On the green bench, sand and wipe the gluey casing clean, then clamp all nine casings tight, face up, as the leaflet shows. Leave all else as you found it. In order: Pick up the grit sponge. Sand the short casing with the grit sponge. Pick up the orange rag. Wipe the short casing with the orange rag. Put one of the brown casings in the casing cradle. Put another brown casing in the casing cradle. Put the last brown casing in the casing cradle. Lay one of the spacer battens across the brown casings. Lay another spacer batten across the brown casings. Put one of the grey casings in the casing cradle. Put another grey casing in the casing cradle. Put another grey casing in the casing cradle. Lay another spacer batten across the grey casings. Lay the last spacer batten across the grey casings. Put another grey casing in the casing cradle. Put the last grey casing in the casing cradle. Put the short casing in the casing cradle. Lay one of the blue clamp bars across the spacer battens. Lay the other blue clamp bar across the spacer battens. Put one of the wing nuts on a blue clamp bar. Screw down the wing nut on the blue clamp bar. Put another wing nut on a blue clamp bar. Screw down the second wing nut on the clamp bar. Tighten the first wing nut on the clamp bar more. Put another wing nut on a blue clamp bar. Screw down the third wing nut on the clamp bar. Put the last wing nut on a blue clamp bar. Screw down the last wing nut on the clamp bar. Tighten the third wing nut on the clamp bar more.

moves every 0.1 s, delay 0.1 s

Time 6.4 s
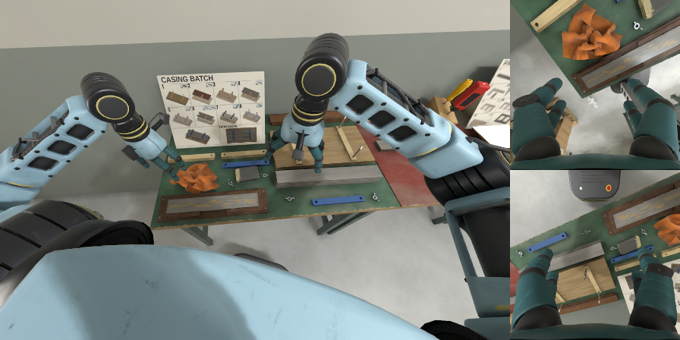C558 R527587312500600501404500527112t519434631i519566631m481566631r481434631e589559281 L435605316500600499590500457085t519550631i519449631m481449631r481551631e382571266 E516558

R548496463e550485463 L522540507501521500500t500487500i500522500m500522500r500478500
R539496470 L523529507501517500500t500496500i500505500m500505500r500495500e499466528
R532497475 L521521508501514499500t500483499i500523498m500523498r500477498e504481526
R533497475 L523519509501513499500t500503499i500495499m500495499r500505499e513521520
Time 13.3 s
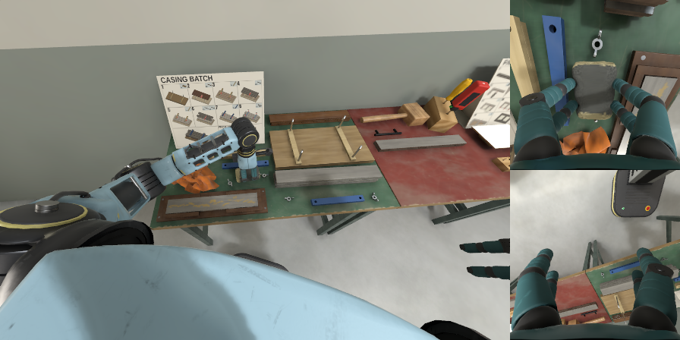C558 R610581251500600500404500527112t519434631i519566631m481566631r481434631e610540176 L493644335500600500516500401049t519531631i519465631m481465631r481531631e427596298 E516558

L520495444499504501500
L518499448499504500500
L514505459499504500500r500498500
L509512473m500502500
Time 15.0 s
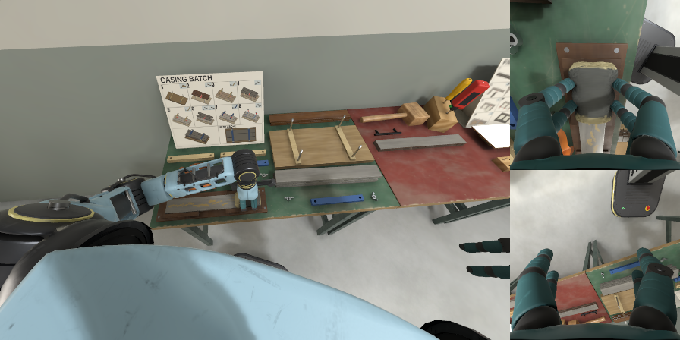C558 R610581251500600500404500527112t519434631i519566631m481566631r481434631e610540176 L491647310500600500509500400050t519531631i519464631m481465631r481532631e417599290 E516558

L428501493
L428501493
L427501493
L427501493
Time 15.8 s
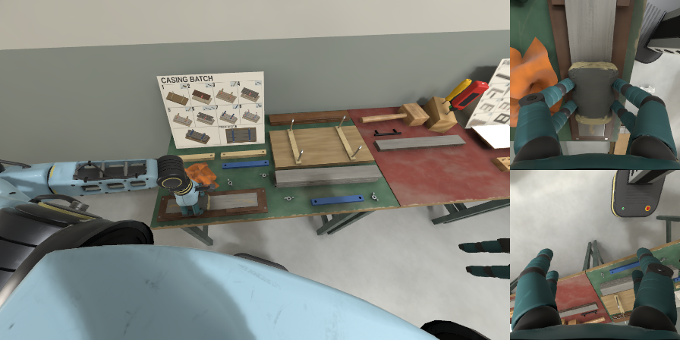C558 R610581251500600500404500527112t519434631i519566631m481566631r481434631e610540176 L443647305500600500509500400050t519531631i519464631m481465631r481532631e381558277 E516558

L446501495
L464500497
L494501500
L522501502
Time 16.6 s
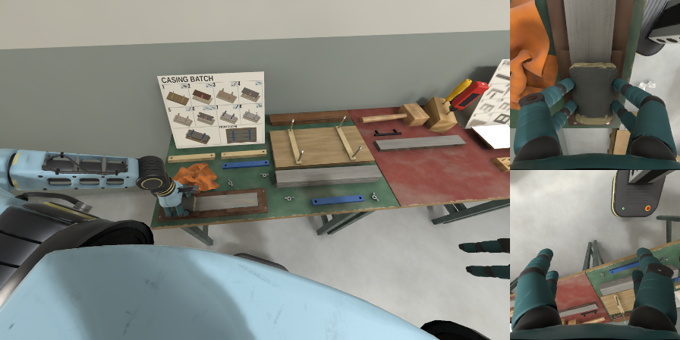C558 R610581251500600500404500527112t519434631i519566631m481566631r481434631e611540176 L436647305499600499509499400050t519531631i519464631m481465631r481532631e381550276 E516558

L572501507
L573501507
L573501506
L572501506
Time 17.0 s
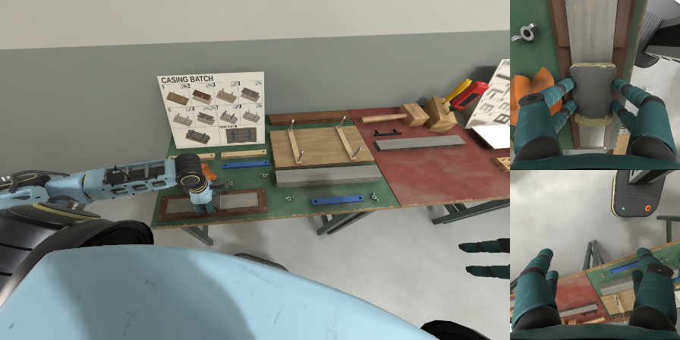C558 R610581251500600500404500527112t519434631i519566631m481566631r481434631e611540176 L460648307499600499510499400050t519531631i519464631m481465631r481532631e391580280 E516558

L572500506
L571500506
L567501505
L559501505
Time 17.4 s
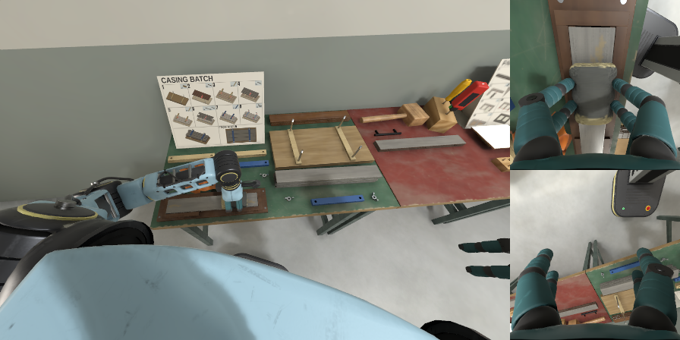C558 R610581251500600500404500527112t519434631i519566631m481566631r481434631e610540176 L484648309499600498510499400050t519531631i519464631m481465631r481532631e412598287 E516558

L539501503
L516500501
L485500498
L460501496e459489492
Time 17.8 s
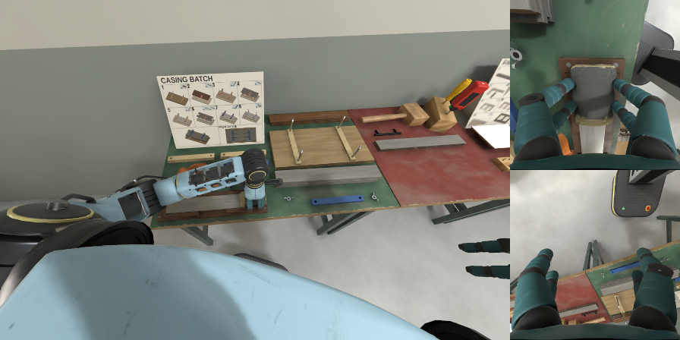C558 R610581251500600500404500527112t519434631i519566631m481566631r481434631e610540176 L499648310499600499509499400050t519531631i519464631m481465631r481532631e427603291 E516558

L442501494
L432502493
L428501493
L427502493
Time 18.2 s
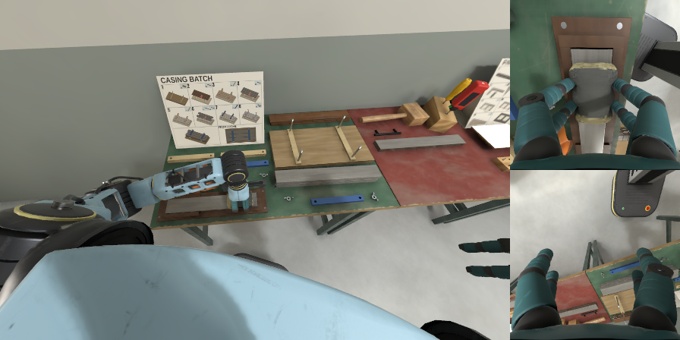C558 R610581251500600500404500527112t519434631i519566631m481566631r481434631e610540176 L484647309500600500509500400050t519531631i519464631m481465631r481532631e411597287 E516558

L428501493
L428501493
L427501494
L427501494
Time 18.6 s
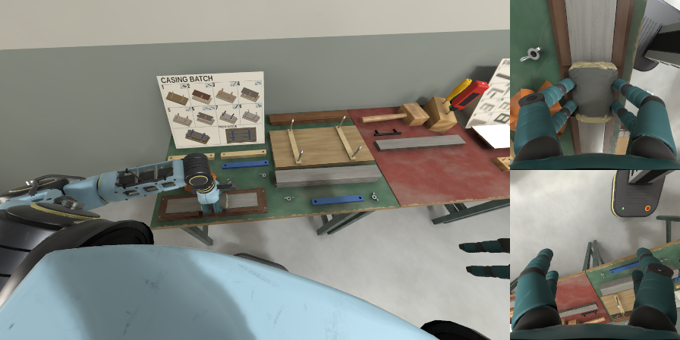C558 R610581251500600500404500527112t519434631i519566631m481566631r481434631e610540176 L460647307500600500509500400050t519531631i519464631m481465631r481532631e390580279 E516558

L427501493
L429501493
L436501494
L448501496
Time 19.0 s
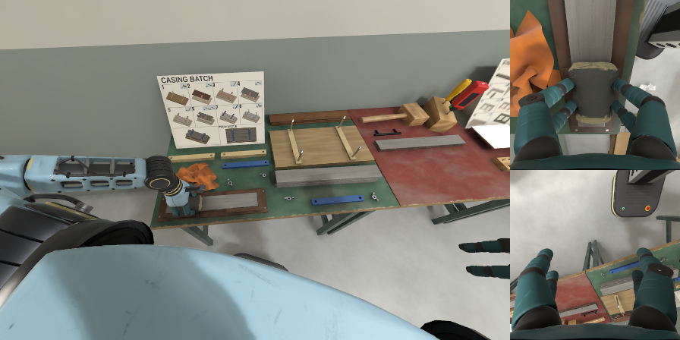C558 R610581251500600500404500527112t519434631i519566631m481566631r481434631e610540176 L436647304500600499509500400050t519531631i519464631m481465631r481532631e380548277 E516558

L473501499
L500501501
L529501502
L550501504
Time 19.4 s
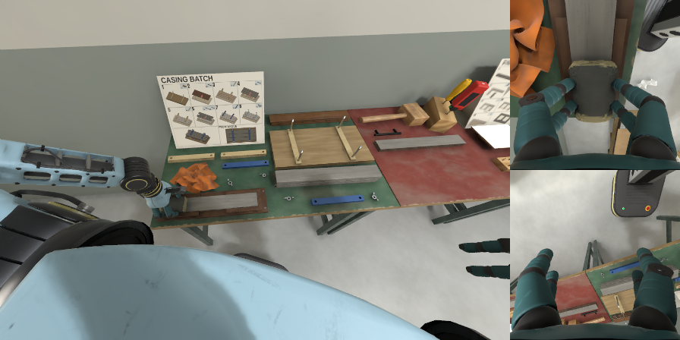C558 R610581251500600500404500527112t519434631i519566631m481566631r481434631e610540176 L425647304500600499509499400050t519531631i519464631m481465631r481532631e381536276 E516558

L563501506
L569501507e511595502
L571501507
L572501507
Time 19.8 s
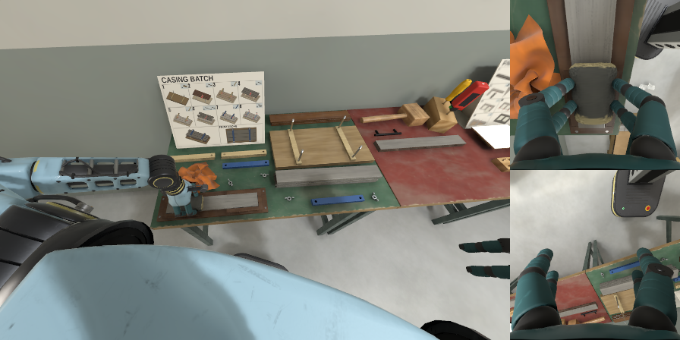C558 R610581251500600500404500527112t519434631i519566631m481566631r481434631e611540176 L443647305499600499509499400050t519531631i519464631m481465631r481532631e382559277 E516558

L573501506
L573501506
L572501506
L572501506
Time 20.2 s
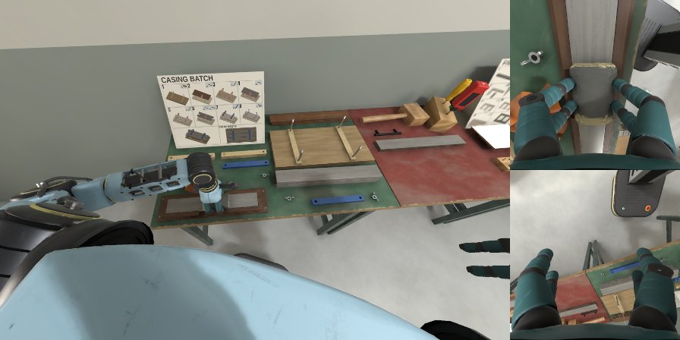C558 R610581251500600500404500527112t519434631i519566631m481566631r481434631e611540176 L468647308499600499510499400050t519531631i519464631m481465631r481532631e397588281 E516558

L571501506
L568501505
L556500504
L543500503
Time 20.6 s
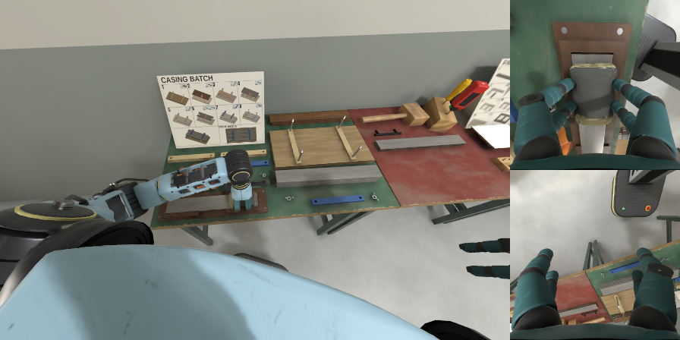C558 R610581251500600500404500527112t519434631i519566631m481566631r481434631e610540176 L492647310499600498509499400050t519531631i519464631m481465631r481532631e420602288 E516558

L525500502
hold
L502501500
hold
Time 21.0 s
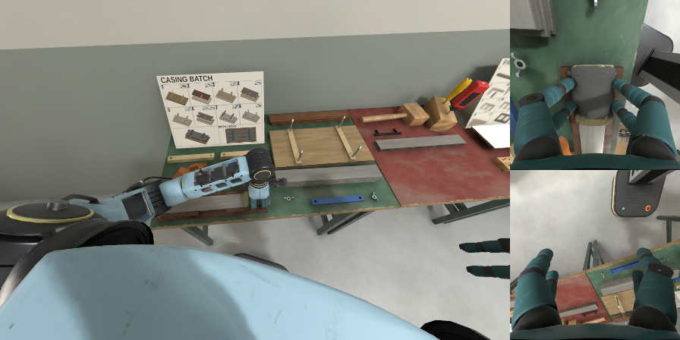C558 R610581251500600500404500527112t519434631i519566631m481566631r481434631e610540176 L503647311499600499509499400050t519531631i519464631m481465631r481532631e430604291 E516558

hold
L499491500
L498482503500501499500
L493478515500504499500
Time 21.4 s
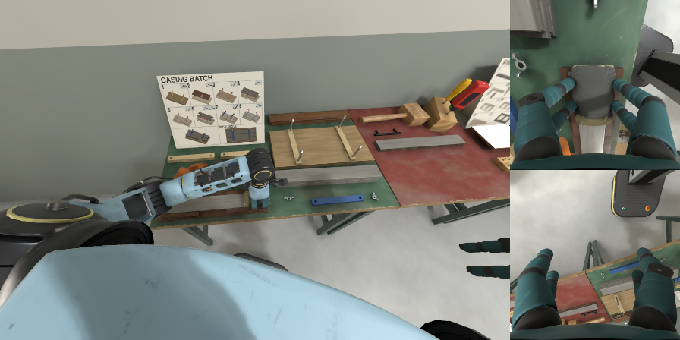C558 R610581251500600500404500527112t519434631i519566631m481566631r481434631e610540176 L503647311499600499509499400050t519531631i519464631m481465631r481532631e431604291 E516558

L486482529500507500500
L479492543500510500500
L475501551500512500500
L475507552500513500500
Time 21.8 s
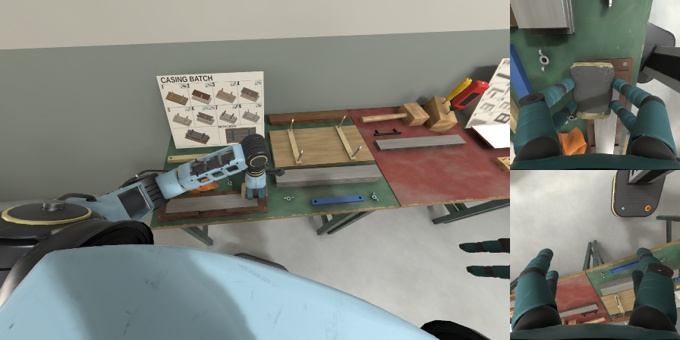C558 R610581251500600500404500527112t519434631i519566631m481566631r481434631e610540176 L499641319500600499502499400050t519531631i519464631m481465631r481531631e429600295 E516558

L478510547501511500500
L484515533501508500500
L490520519501505499500e497496503
L495522508
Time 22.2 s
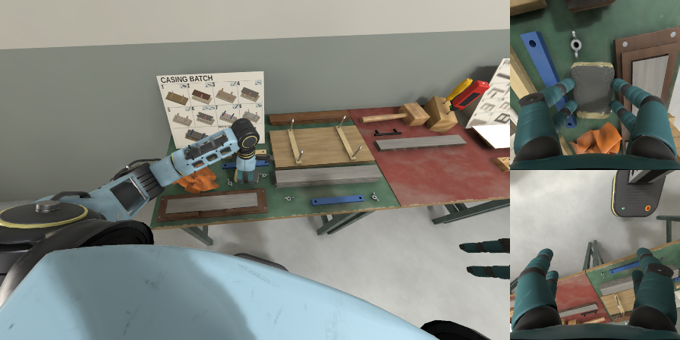C558 R610581251500600500404500527112t519434631i519566631m481566631r481434631e610540176 L492644335499600499489498401050t519531631i519464631m481465631r481531631e426596298 E516558

L497521502t500499500
L498514500t500502500i500500501m500499500r500502500
L499507499t500508500i500496500m500495500r500507500
Lt500511500i500493500m500492500r500511500
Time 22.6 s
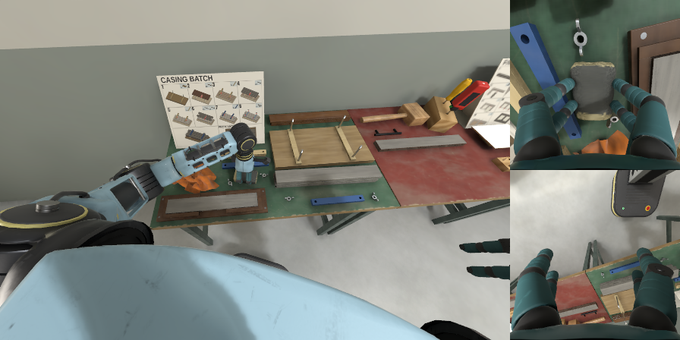C558 R610581251500600500404500527112t519434631i519566631m481566631r481434631e610540176 L491651338500600499487499401051t519531631i519464631m481465631r481532631e426596298 E516558

Lt500510500i500494500m500493500r500510500
Li500494500m500494500
Lt500502500
Li500499500m500498500r500501500
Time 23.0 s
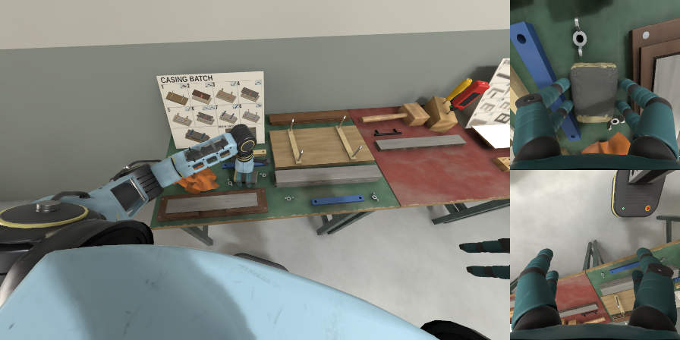C558 R610581251500600500404500527112t519434631i519566631m481566631r481434631e610540176 L491652337500600499487499401069t519543631i519458631m481458631r481542632e426596298 E516558

Lm500499500
Li500501500m500501500
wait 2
L498489499
L495479499501499500500i500501500
L481475498501498500500t500496500i500506500m500506500r500495500
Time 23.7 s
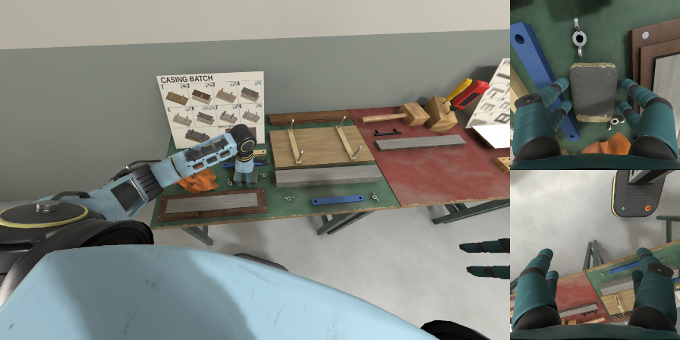C558 R610581251500600500404500527112t519434631i519566631m481566631r481434631e610540176 L491651337500600499487499401070t519543631i519456631m481457631r481543631e426596298 E516558

L465478498501495500500t500498500i500502500m500502500r500498500
L449481497500493500500t500496500i500506500m500506500r500495500
L439483497500492501500t500501500i500499500m500499500r500500499
L434484497499492501500t500501500i500499500m500499500
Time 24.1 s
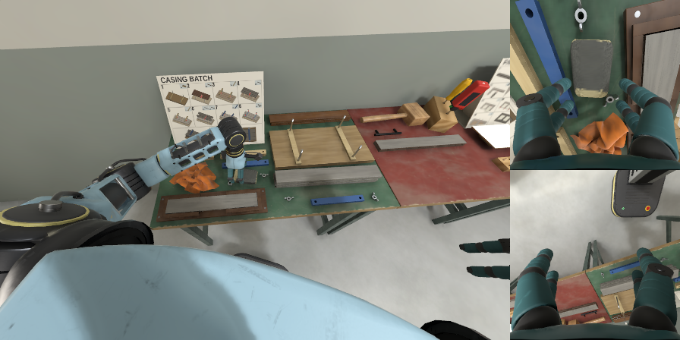C558 R610581251500600500404500527112t519434631i519566631m481566631r481434631e610540176 L481643337500600501491501400064t519540631i519460631m481460631r481541632e416593296 E516558

L433485497499491501500
L434485497499491500500r500501500
L437485497500492500500
L447487497500493500500
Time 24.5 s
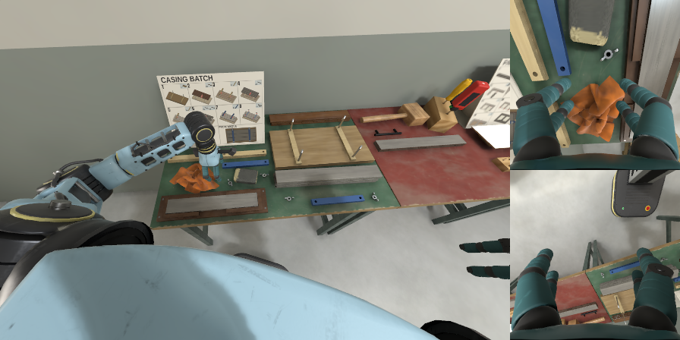C558 R610581251500600500404500527112t519434631i519566631m481566631r481434631e610540176 L459638336500600500502500400066t519541631i519459631m481459631r481541631e399585288 E516558

L460490498499495501500
L477494499499497501500
hold
L497499499
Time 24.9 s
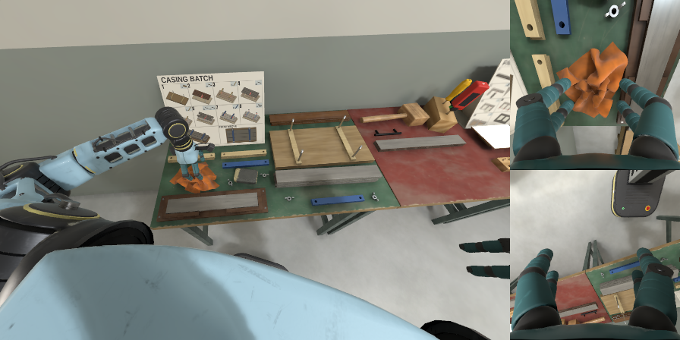C558 R610581251500600500404500527112t519434631i519566631m481566631r481434631e611540176 L444634336500600500508500400066t519541631i519459631m481459631r481541631e389574283 E516558

hold
hold
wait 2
L495508499
L490517498
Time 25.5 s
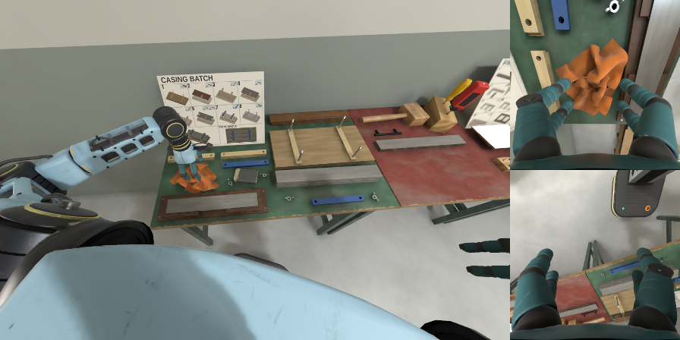C558 R610581251500600500404500527112t519434631i519566631m481566631r481434631e611540176 L443634335500600500509500400066t519541631i519459631m481459631r481541631e389573283 E516558

L487527497
L487533497501500499500
L491535497e500504496
L495534498e503508498
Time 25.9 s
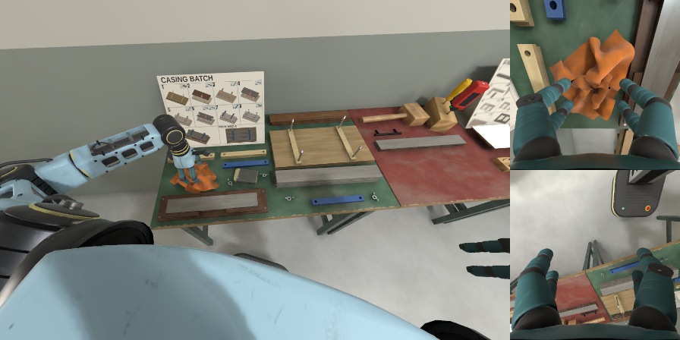C558 R610581251500600500404500527112t519434631i519566631m481566631r481434631e611540176 L440642335500600500509500400066t519541631i519459631m481459631r481541631e388574281 E516558

L498527499
L500519499
L501514499500500500500
L500511499
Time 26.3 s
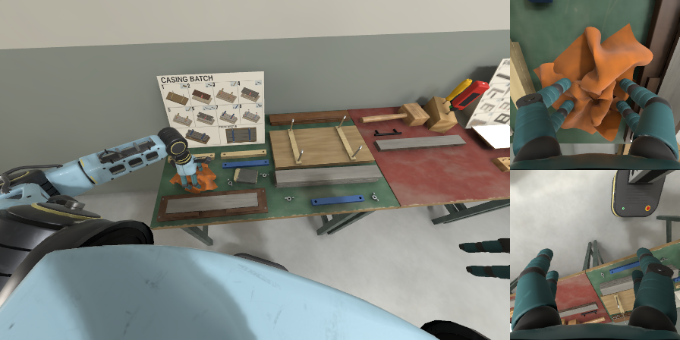C558 R610581251500600500404500527112t519434631i519566631m481566631r481434631e611540176 L439652335500600500509500400066t519541631i519459631m481459631r481541631e389577280 E516558

L500507499
hold
hold
hold
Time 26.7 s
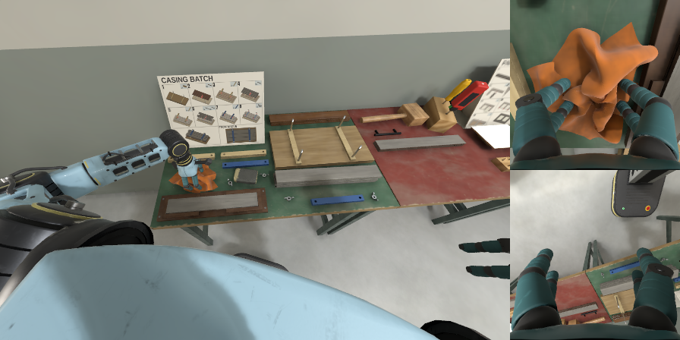C558 R610581251500600500404500527112t519434631i519566631m481566631r481434631e610540176 L439654335501600500509500400066t518541631i519459631m481459631r481541631e389578281 E516558

L499503499
L499501499t500494500i500506500m500505500r500495500
hold
Lm500505500r500495500
L500501500t500495500i500505500m500505500r500495500
Lt500495500i500505500m500505500r500495500
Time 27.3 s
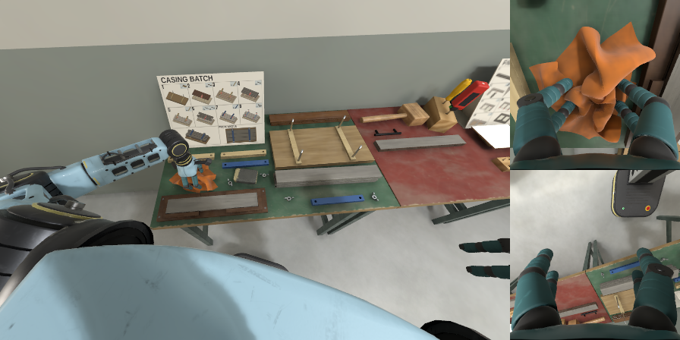C558 R610581251500600500404500527112t519434631i519566631m481566631r481434631e610540176 L439654335501600500509500400059t518537631i519462631m481462631r481537631e389577280 E516558

Lt500495500i500505500m500505500r500495500
Lt500495500i500505500m500505500r500495500
Lt500495500i500505500m500505500r500495500
Li500505500m500505500r500495500
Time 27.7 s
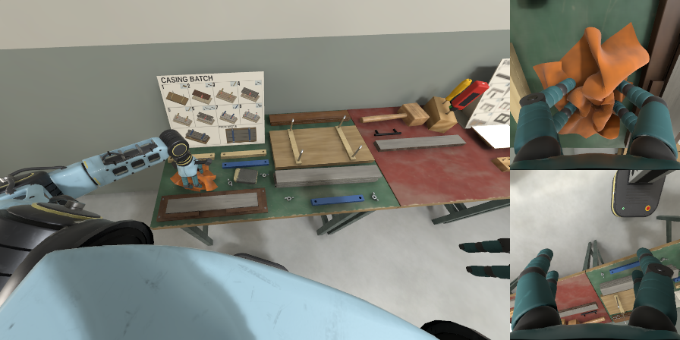C558 R610581251500600500404500527112t519434631i519566631m481566631r481434631e610540176 L439654335500600500509500400050t518533631i519466631m481467631r481532631e389578280 E516558

Lt500496500i500505500m500505500r500495500
Lt500496500i500505500m500505500r500495500
Lt500496500m500505500r500495500
Lt500496500i500500501m500505500r500495500
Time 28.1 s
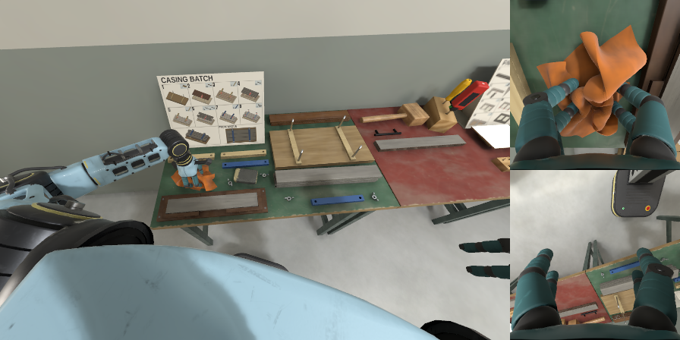C558 R610581251500600500404500527112t519434631i519566631m481566631r481434631e610540176 L439654335500600500509500400042t518529631i519471631m481472631r481527631e389578280 E516558

Lt500496500i500499500m500505500r500495500
Lt500496500m500505500r500495500
Lt500499501m500505500r500495500
Lt500502500m500505500r500495500
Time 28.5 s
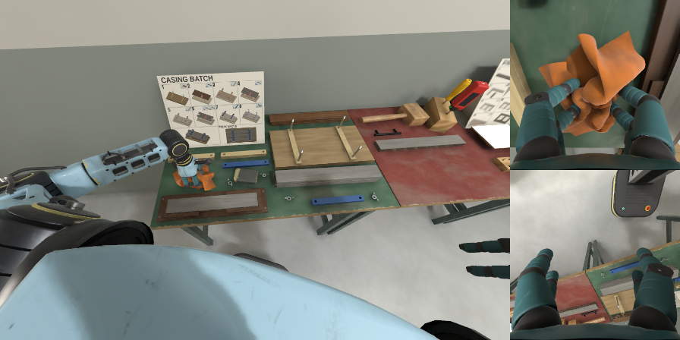C558 R610581251500600500404500527112t519434631i519566631m481566631r481434631e610540176 L439654335500600500509500400037t518524631i519471631m481477631r481522631e389578280 E516558

Lm500505500r500495500
Lt500502500m500505500r500495500
Lm500505500r500495500
Lm500505500r500495500
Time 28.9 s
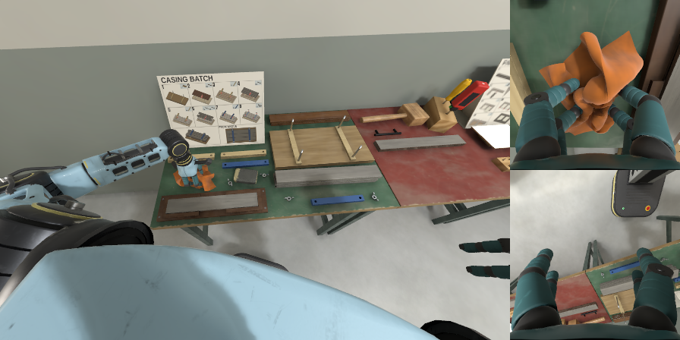C558 R610581251500600500404500527112t519434631i519566631m481566631r481434631e610540176 L439654335500600500509500400038t518525630i519471631m481482631r481517631e389578280 E516558

Lm500505500r500495500
Lm500505500r500495500
Lm500505500r500495500
Lm500505500r500495500
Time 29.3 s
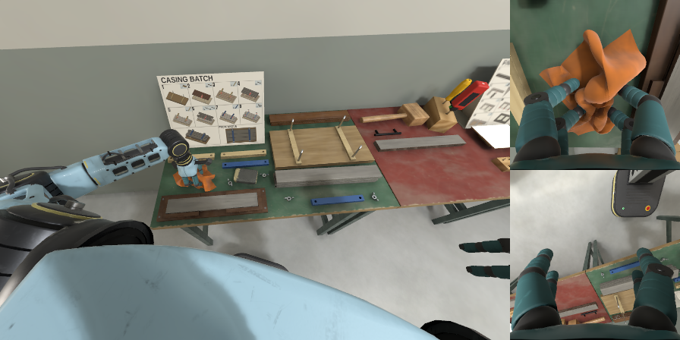C558 R610581251500600500404500527112t519434631i519566631m481566631r481434631e610540176 L439654335500600500509500400038t518525630i519471631m481487631r481513631e389578280 E516558

Lm500505500r500495500
Lm500505500r500495500
Lm500505500r500494500
Lm500506500r500494500
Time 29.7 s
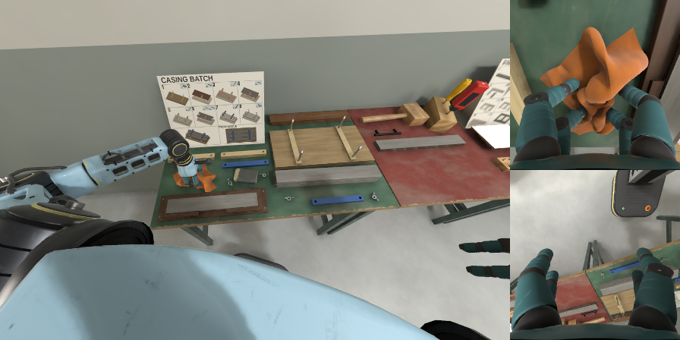C558 R610581251500600500404500527112t519434631i519566631m481566631r481434631e610540176 L439653335500600500509500400038t518526631i519471631m481491631r481509631e389578280 E516558

Lm500507499r500499499
Lt500489497i500517496m500518491r500482491
Lt500478492i500533487m500532478r500467478
Lt500470487i500543477m500541465r500457465
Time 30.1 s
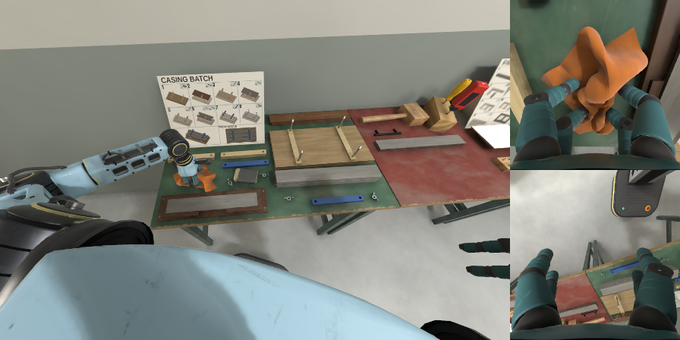C558 R610581251500600500404500527112t519434631i519566631m481566631r481434631e610540176 L439653335500600500509500400035t518524630i519473630m481493632r481509632e389578281 E516558

Lt500477489i500533480m500543464r500456464
Lt500484493i500523487m500544464r500455464
hold
Lt500484492i500523486r500454463
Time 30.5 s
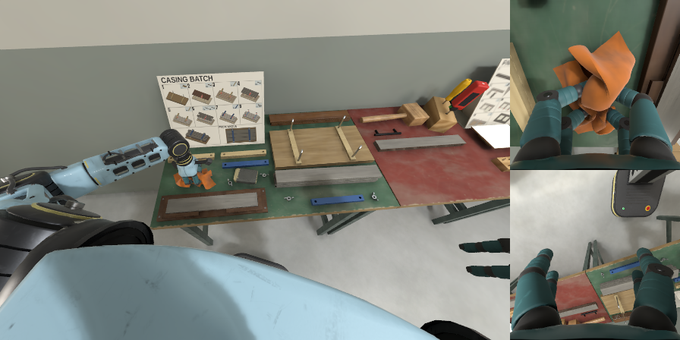C558 R610581251500600500404500527112t519434631i519566631m481566631r481434631e610540176 L439653335500600500509500400000t518509626i519493625m481494632r481508632e389578281 E516558

Lt500482491i500524485m500545463r500453462
Lt500482490i500524484m500545462
hold
Lt500482490i500525483r500453461
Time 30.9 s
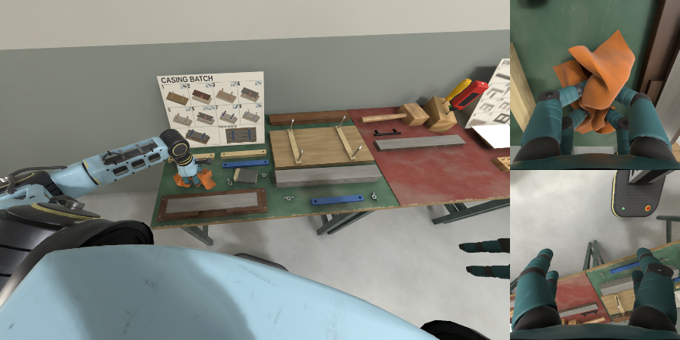C558 R610581251500600500404500527112t519434631i519566631m481566631r481434631e610540177 L439653335500600500509500400000t518509627i519493626m481494633r481508633e389578281 E516558

hold
hold
L499503500
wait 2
L499492500
L498479499
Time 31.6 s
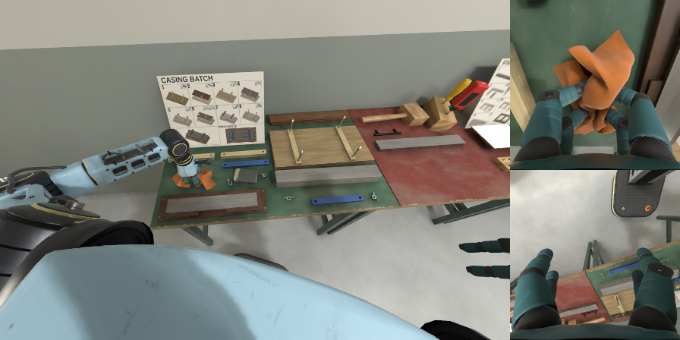C558 R610581251500600500404500527112t519434631i519566631m481566631r481434631e610540176 L439653335500600500509500400000t518509627i519493626m481494633r481508633e389578281 E516558

L496460495r500453460
L492447487i500526483
L486441476
L482444466
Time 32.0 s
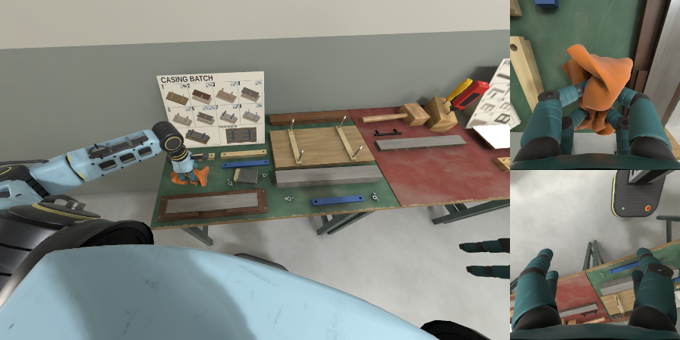C558 R610581251500600500404500527112t519434631i519566631m481566631r481434631e611540176 L438642333500600501509501400000t518509627i519493626m481493633r481507633e386569279 E516558

L477457455e494384485
L473472448
L471492445498499499500
L473511449
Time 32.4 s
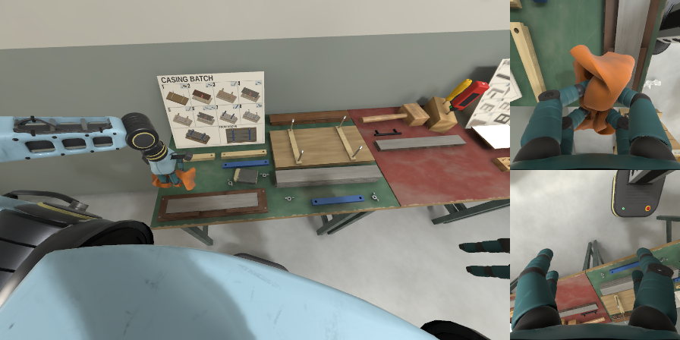C558 R610581251500600500404500527112t519434631i519566631m481566631r481434631e611540176 L431627320500600501508501400000t518509627i519493626m481493633r481507633e382533275 E516558

L481532464
L490546481m500546460
L496549493
L499544498
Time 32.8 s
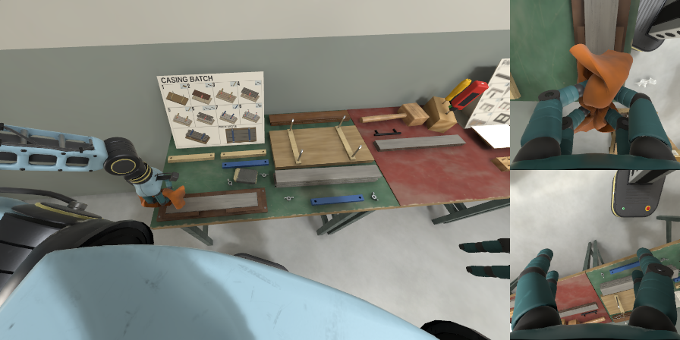C558 R610581251500600500404500527112t519434631i519566631m481566631r481434631e610540177 L423635307501600500509500400000t518509627i519493626m481493633r481507633e383524272 E516558

L500532499
L500521498
L500511498
hold
